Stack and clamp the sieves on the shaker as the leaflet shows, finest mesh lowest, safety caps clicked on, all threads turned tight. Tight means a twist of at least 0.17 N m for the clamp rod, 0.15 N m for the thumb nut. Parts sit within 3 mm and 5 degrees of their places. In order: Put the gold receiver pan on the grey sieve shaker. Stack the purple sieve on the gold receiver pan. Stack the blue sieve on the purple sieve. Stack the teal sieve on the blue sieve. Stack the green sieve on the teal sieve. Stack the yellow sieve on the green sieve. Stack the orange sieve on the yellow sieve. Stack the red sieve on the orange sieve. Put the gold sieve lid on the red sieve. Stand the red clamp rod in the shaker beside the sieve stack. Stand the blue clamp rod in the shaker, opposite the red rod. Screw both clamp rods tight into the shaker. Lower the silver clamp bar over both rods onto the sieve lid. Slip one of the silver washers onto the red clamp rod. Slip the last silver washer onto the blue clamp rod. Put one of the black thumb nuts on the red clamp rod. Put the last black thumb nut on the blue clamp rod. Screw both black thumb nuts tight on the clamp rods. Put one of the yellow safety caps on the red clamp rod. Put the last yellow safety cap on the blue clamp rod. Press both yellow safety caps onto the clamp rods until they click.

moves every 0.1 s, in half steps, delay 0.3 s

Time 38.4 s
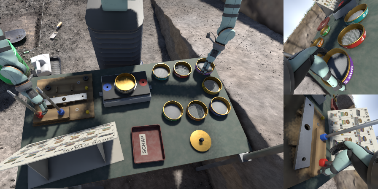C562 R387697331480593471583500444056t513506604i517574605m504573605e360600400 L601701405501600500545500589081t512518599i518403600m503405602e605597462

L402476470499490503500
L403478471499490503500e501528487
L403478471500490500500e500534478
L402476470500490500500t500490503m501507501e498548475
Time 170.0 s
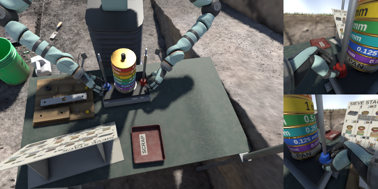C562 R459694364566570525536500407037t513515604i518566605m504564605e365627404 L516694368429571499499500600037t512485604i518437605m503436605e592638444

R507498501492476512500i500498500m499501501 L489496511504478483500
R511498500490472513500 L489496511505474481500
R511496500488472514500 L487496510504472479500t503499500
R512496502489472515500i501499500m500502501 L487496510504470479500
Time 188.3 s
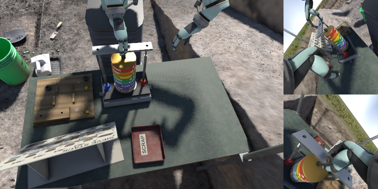C562 R488628367500600500518500402031t513516604i517559606m503560605e416551394 L548641384500600500586500551042t513488604i518433605m503433605e602578456

R496510502502498495500
R496506502500498496500
R497502503
R497504503t501524494m501492498
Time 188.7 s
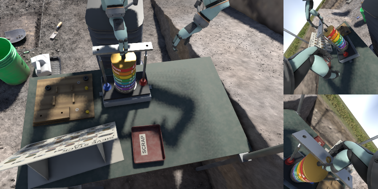C562 R488629367501600500518500402031t513516604i517559606m503560605e416552393 L549641384500600500586500551042t513488604i518433605m503433605e602578456

R497508503
R499510503
R498510501
R496506502t501522494i500485496
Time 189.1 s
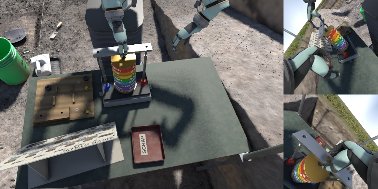C562 R488631367503600500519500402031t513516604i517559606m503560605e415553392 L549641384500600500586500551042t513488604i518433605m503433605e602578456

hold
Rt501520495i500487497m500493498
hold
hold
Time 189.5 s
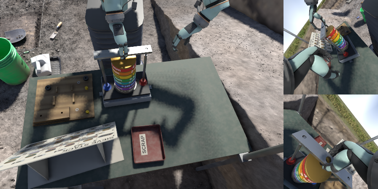C562 R488634367503600500519500402031t512516605i518559606m504560605e416555391 L549641384500600500586500551042t513488604i518433605m503433605e602578456

Rt501519495i499487496
hold
R496496502
Rt502523494i499485496m500492497
Rt502526492i499483495m500491497
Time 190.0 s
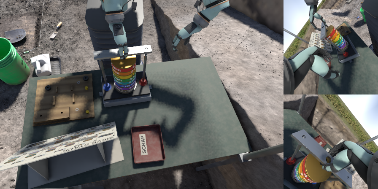C562 R488634367503600500519500402031t512516605i518559606m504560605e416555391 L549641384500600500586500551042t513488604i518433605m503433605e602578456

Rt503528492
hold
R497500503
R497510503t502526492
R497516503t502524493i500484495m501492497
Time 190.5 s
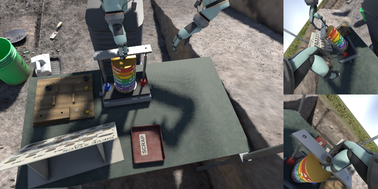C562 R488634367503600500519500402031t512516604i517559605m503559605e416555391 L549641384500600500586500551042t513488604i518433605m503433605e602578456

R499518503t502523494i500485496
R499520503t502522494i500486496
R499520503m500493497
R497514503
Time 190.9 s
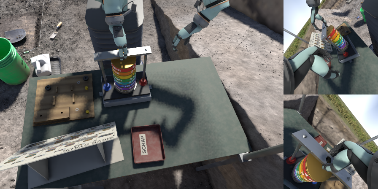C562 R488637367503600500519500402031t512516605i517559605m503559605e416556390 L549641384500600500586500551042t513488604i518433605m503433605e602578456

Rm500493498
Rt502524493i500485496m500492498
Rt502526492i499483495
Rm500491497
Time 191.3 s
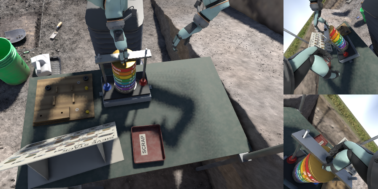C562 R488641367503600500519500402031t513516605i518559605m504560605e418559389 L549641384500600500586500551042t513488604i518433605m503433605e602578456

Rt501513497i500491498m500495499
Rt500499500i501500500m501500500
Rt500499500i501501500m500501500
Rt500499500i500502500m500502500
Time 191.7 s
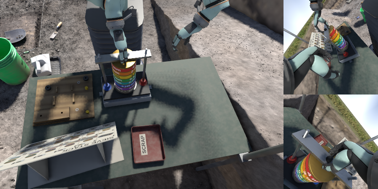C562 R488641367503600500519500402031t513516605i517559605m503560605e417559389 L549641384500600500586500551042t513488604i518433605m503433605e602578456

Rt500499500i500502500m500503500
Rt500498500i500503500m500503500
Rt500495500i500507500m500507500
Ri500508500m500507500
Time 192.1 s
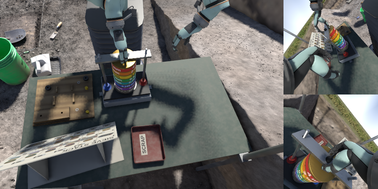C562 R488641367503600500519500402034t513514605i518560606m504560605e417559389 L549641384500600500586500551042t513488604i518433605m503433605e602578456

Rm500506501
Ri499504500m500504501
R496492502
R496474502t500501500i500499500m500501501
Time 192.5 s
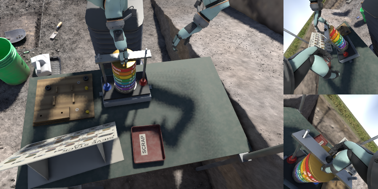C562 R488641367503600500519500402044t513511604i518567605m504567605e417559389 L549641384500600500586500551042t513488604i518433605m503433605e602578456

R498460501t500508500i500496500m500497500
R499454503t501519497i500489498m500493498
R497464503t500503500i500498500m500498500
R497482503t500494500i500502500m500501500
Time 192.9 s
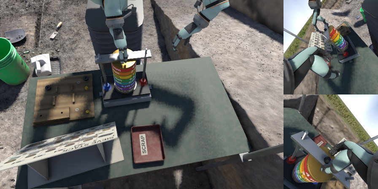C562 R488638367503600500519500402046t513510604i517569605m504569606e417558390 L549641384500600500586500551042t513488604i518433605m503433605e602578456

hold
hold
hold
Ri500501500m500499500
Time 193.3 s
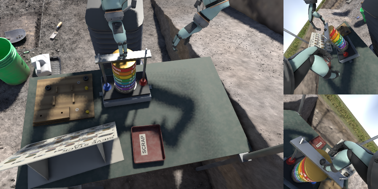C562 R488632367503600500519500402038t513515604i517565605m504566605e415554392 L549641384500600500586500551042t513488604i518433605m503433605e602578456

Rt499495501i499507501m500492497
Rt500487501i498515501m500476482
Rt500481499i496518499m501472466
R498496501t500483498i496515497m502482467
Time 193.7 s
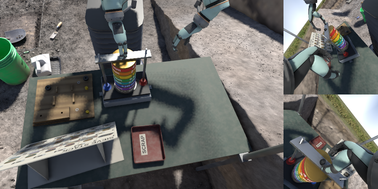C562 R488632367503600500519500402043t513512604i517567605m504566605e415554392 L549641384500600500586500551042t513488604i518433605m503433605e602578456

Rm501493479
Rt500495499m500499490
Ri500501500m500499495
Rm500500497
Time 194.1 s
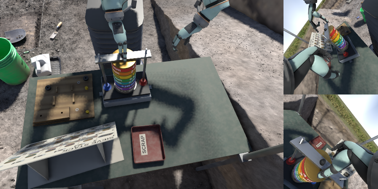C562 R488632367503600500519500402055t513494604i514585605m505538574e415554392 L549641384500600500586500551042t513488604i518433605m503433605e602578456

hold
hold
Re489530483
Re472568464
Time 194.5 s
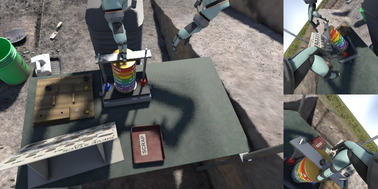C562 R488632367503600500519500402061t513489603i513589604m505537563e415554392 L549641384500600500586500551042t513488604i518433605m503433605e602578456

Re468588459
Re476592464
Re483600470
Re490604476
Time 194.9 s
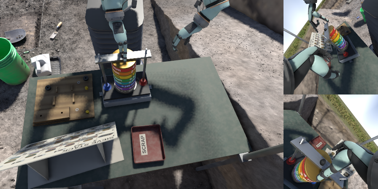C562 R488632367503600500519500402061t513489603i513589604m505537563e412561388 L549641384500600500586500551042t513488604i518433605m503433605e602578456

Re493600483
Re501576491
hold
hold
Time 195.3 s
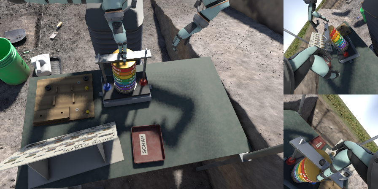C562 R488632367503600501519500402061t513489603i513589604m505537563e408581381 L549641384500600500586500551042t513488604i518433605m503433605e602577456

hold
R497474503t500501500i500499500
R495448498500498500500t500503501i500498501
R483432485i500498501
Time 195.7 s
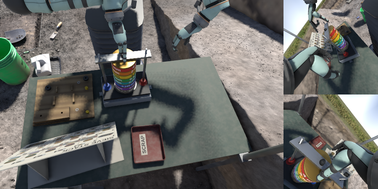C562 R488632367503600500519500402061t513489603i513589604m505537563e407590380 L549641384500600500586500551042t513488604i518433605m503433605e602578456

R469432472500498500500t500504501i500496501e472478505
R455458456498496501500e460506504
R445492441t500504500e451530503
R440520434500496500500t500503501i500499500
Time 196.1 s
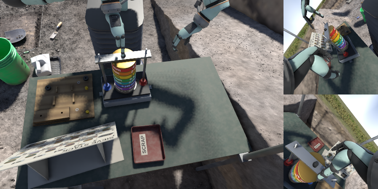C562 R486621365503600500520500402058t513492604i513587604m505537563e406585381 L549641384500600500586500551042t513488604i518433605m503433605e602578456

R436538431t500513502i500491501m500500498
R437552433498498501500t500503498i500501498m500500499
R439558437498498501500t500501496
R441562442498498501500t500498495m500500501
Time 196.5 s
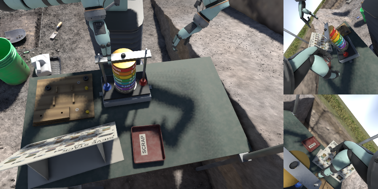C562 R474622351502600501523500403049t513496605i513579607m505537563e395589382 L548641384500600500586500551042t513488604i518433605m503433605e602578456

R440564445498498501500t500501494i500499493
R438566450500498500500t500505499i500495499
R432568457500496500500t500513500i500486499m500500497
R428566474498496501500t500502496i500498495m501500500
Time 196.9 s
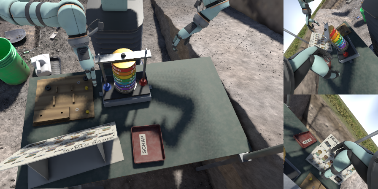C562 R461635337502600500525500403045t513501602i513580605m505537562e386602385 L549641384500600500586500551042t513488604i518433605m503433605e602578456

R426564494t500501498i500500499
R426556525498498501500t500508498i500493500m500500499
R430544556498496501500t500499495i500500494m500500501
R443528581500496500500t500498494i500502494
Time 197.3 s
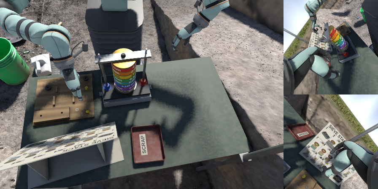C562 R446650329501600500527500404033t513508599i513570600m505537561e377612390 L549641384500600500586500551042t513488604i518433605m503433605e602578456

R455516595i500505494m500500501
R462514601503498501500t500501496i500499495
R467520601t500504497i500497496
R471534595501498502500t500504498i500496498
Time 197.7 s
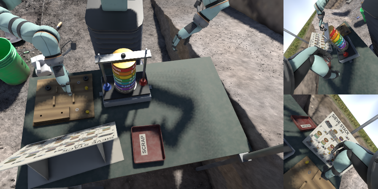C562 R433659341501600499529499404033t513509594i513571596m506537562e363616401 L548641384500600500586500551042t513488604i518433605m503433605e602577456

R475550589500496500500t500503499i500496499
R477568575t500504499
R480582561503498501500t500509499i501492498m500500497
R487592547503496501500t500503500i500496500m499500500
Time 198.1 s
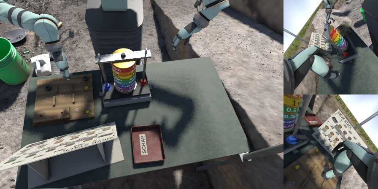C562 R425666362500600499531499405028t513512590i513567591m505537562e351616414 L548641384500600500586500551042t513488604i518433605m503433605e602578456

R491598534t500501501i500496501m500500501
R492600523500498500500t501500501
R495600515t501501500i500498500
R498584510498498501500t501502500i500499500
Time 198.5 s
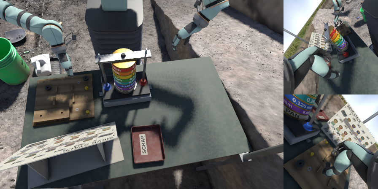C562 R422685374500600500533500406019t513518590i514561591m505537561e347624425 L548641384500600500586500551042t513488604i518433605m503433605e602578456

R500564504t500505498i501494498m500500499
R501532502t500501500i500499500m499500500
R499508503t500503499i500497499m500500499
R498498501500500500500t500499501i500502501m500500501
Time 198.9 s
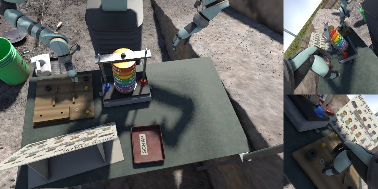C562 R421706377500600500535500406017t514519590i514559591m505537562e350636431 L548641384500600500586500551042t513488604i518433605m503433605e602578456

hold
hold
R500504500
R500512500e504502494
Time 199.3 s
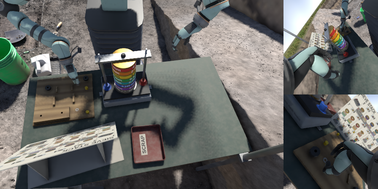C562 R421709377500600500535500406013t514521590i514557591m505537562e351639432 L548641384500600500586500551042t513488604i518433605m503433605e602578456

R500516500
R500516500
R499514503
R499512503
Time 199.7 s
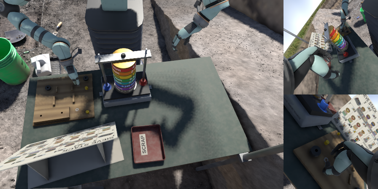C562 R421711377500600500535500406015t514520591i514558591m505537563e351639431 L548641384500600500586500551042t513488604i518433605m503433605e602578456

hold
R499502503
Rt501503500i500498501
Rt501505500i500496501
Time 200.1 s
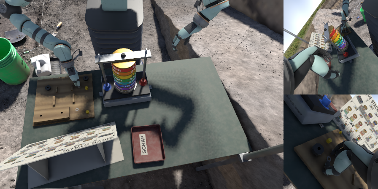C562 R421714377500600500535500406015t514520590i515558591m505537563e353641432 L548641384500600500586500551042t513488604i518433605m503433605e602578456

hold
Ri500496501
Rt500502500i500496501
Ri501496500
Rt500502500i501496500
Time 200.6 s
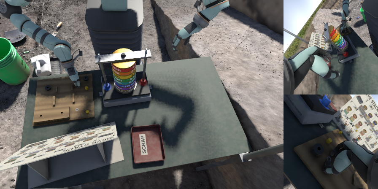C562 R421714376500600500535500406010t515524590i515555591m505537563e353641432 L549641384500600500586500551042t513488604i518433605m503433605e602578456

Rt500503500i500496501
Ri500496501
Rt500499500i499500500m500500499
Rt500502499i500498499m500500498
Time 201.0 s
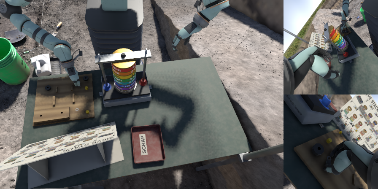C562 R421714377500600500535500406006t515526590i515552591m505537563e353641432 L548641384500600500586500551042t513488604i518433605m503433605e602578456

Rt500502498m500500497
Rt500503499i500497499m500500497
Rm500500497
Rm500500497
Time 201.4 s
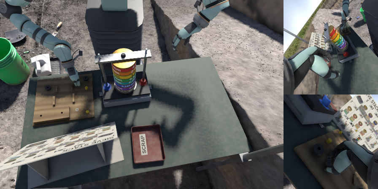C562 R421714377500600500535500406005t515526590i515550591m505537561e353641432 L549641384500600500586500551042t513488604i518433605m503433605e602578456

hold
Rm500500497
R499498503
R499492503
R498482501
R500474496500498500500
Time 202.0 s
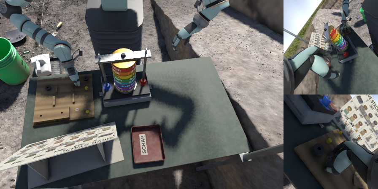C562 R421714377500600500535500406005t515526590i515550591m505537557e353641432 L549641384500600500586500551042t513488604i518433605m503433605e602578456

R503468486
R506456463500498500500i500498499
R509444440500496500500m500500501
R512436425500494500500
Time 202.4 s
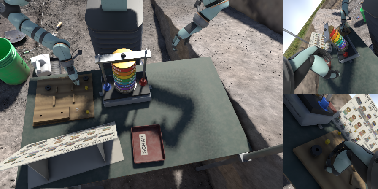C562 R421711376500600500536500407005t515526590i515550591m505537555e352639431 L548641384500600500586500551042t513488604i518433605m503433605e602578456

R515430422500494500500
R514428420500494500500
R514428420500494500500e521452441
R513428423499494498500e524452444
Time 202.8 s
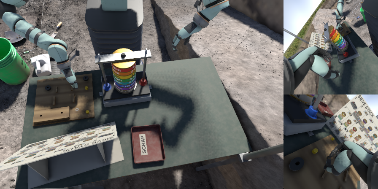C562 R423700364500600500538500408005t515526590i515550591m505537556e353633422 L548641384500600500586500551042t513488604i518433605m503433605e602578456

R513428423499494498500
R512426425500492500500
R511420433498490501500
R509414449498490501500
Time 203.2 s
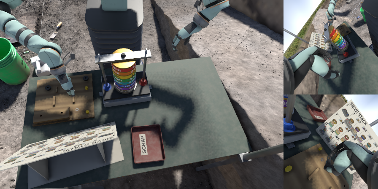C562 R427685346500600500542500409005t515526590i515550591m505537556e357623409 L548641384500600500586500551042t513488604i518433605m503433605e602578456

R504414474500490500500
R496422517500490500500
R489438557499490498500
R484456585499490498500
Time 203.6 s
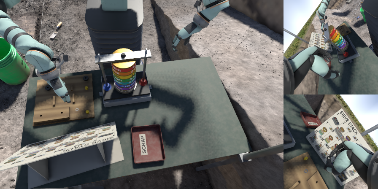C562 R429668332500600500549500413005t515526590i515550591m505537556e362613400 L548641384500600500586500551042t513488604i518433605m503433605e602578456

R484472600500492500500
R493480607500494500500i501497499m500500501
R509478605502492499500
R533470594503492501500t500503499i501496499m500500499
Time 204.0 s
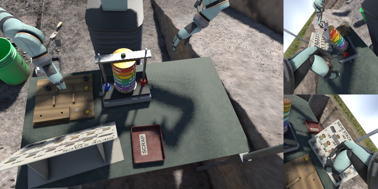C562 R428655341500600499555499417004t515527590i515550591m505537556e355605405 L548641384500600500586500551042t513488604i518433605m503433605e602577456

R554464581503492501500t500504499i500496498
R572462563502490499500
R587460546502490499500m500500499
R593458530502492499500i501496498
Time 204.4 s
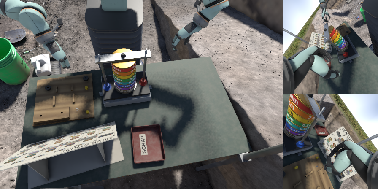C562 R430649363500600499560499420004t515526590i516549591m505537557e349599413 L548640384500600500586500551042t513488604i518433605m503433605e602578456

R597458518500492500500
R600460510500492500500
R599460504501492497500
R598460500499492498500
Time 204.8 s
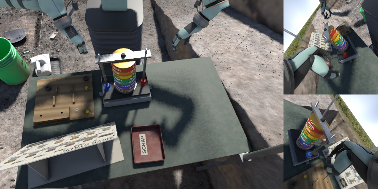C562 R445642372500600500564500423004t514526591i515549591m505537555e359598402 L548641384500600500586500551042t513488604i518433605m503433605e602578456

R597462498499494498500
R598466495499494498500
R600470495499492498500
R600474495499490498500
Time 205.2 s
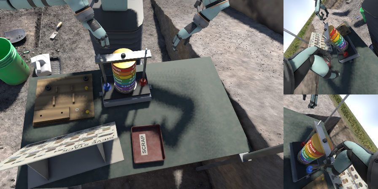C562 R470633373499600500569500428004t514526591i516549591m505537555e379594387 L549641384500600500586500551042t513488604i518433605m503433605e602578456

R600480495499490498500
R595496494499492498500
R585514495498494496500
R555528496498496496500
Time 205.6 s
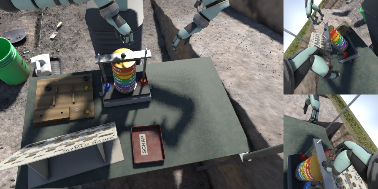C562 R489627372499600500573501431004t514526591i516549591m505537555e401589381 L549641384500600500586500551042t513488604i518433605m503433605e602578456

R523536499499496498500
R504524500
hold
hold
